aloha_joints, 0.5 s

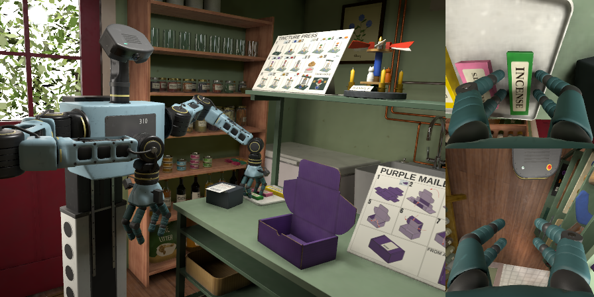R joints 89 52 -90 126 88 -90 -16, 374 -152 131, 0 0 -100, 0 100 0, 45, tips 18 -31 132, 19 31 131, -19 31 131, -19 -31 131. L joints 70 122 -103 100 96 -59 52, 182 619 21, -1 0 -100, -23 -97 0, 46, tips 19 31 131, 19 -31 131, -19 -31 131, -19 31 131. Torso joints 732. Base. Camera 1052 -709 518, -61 77 -18, 78 63 4
[1.218, 2.123, -1.790, 1.747, 1.674, -1.032, 0.914, 0.42, 0.019, 0.031, 0.131, 0.019, -0.031, 0.131, -0.019, -0.031, 0.131, -0.019, 0.031, 0.131, 1.545, 0.916, -1.573, 2.203, 1.541, -1.563, -0.280, 0.41, 0.018, -0.031, 0.132, 0.019, 0.031, 0.131, -0.019, 0.031, 0.131, -0.019, -0.031, 0.131, 0.732, 0.000, 0.000, 0.000]

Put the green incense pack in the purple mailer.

[1.218, 2.122, -1.790, 1.747, 1.674, -1.032, 0.914, 0.31, 0.019, 0.023, 0.131, 0.019, -0.025, 0.131, -0.019, -0.023, 0.131, -0.019, 0.024, 0.131, 1.545, 0.916, -1.573, 2.202, 1.541, -1.563, -0.280, 0.40, 0.018, -0.031, 0.132, 0.019, 0.031, 0.131, -0.019, 0.030, 0.131, -0.019, -0.030, 0.131, 0.732, 0.000, 0.000, 0.000]
